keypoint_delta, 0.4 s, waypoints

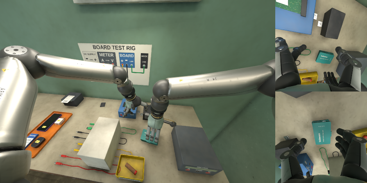R 93 500 295, 0 100 3, -32 3 -95, 84, tips 0 -52 145, 23 50 146, 0 50 147, -23 50 147. L 6 466 413, 28 94 17, 96 -29 0, 83, tips 0 51 145, 23 -98 133, 0 -50 146, -23 -101 131. Base. Camera 594, 0 59 81, 100 0 0

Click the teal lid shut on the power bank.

R500507497504500503500500494t500500500i500500500m500500500r500499500 L524534490511487506565489386t500500500i500495495m500500500r500498498 B500500500
